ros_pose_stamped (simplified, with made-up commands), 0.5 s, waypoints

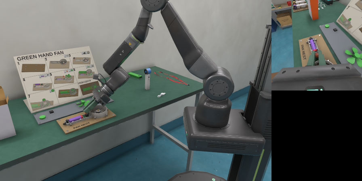R 645 18 851, 68 37 -63, 48 -88 0, 11. Base. Camera 312 840 1335, 11 -91 -41, -99 -12 0
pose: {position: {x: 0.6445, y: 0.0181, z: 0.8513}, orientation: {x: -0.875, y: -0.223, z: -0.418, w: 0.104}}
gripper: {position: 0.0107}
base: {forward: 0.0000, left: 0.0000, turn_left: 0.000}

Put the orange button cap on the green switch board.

pose: {position: {x: 0.6443, y: 0.0181, z: 0.8470}, orientation: {x: -0.874, y: -0.223, z: -0.418, w: 0.104}}
gripper: {position: 0.0000}
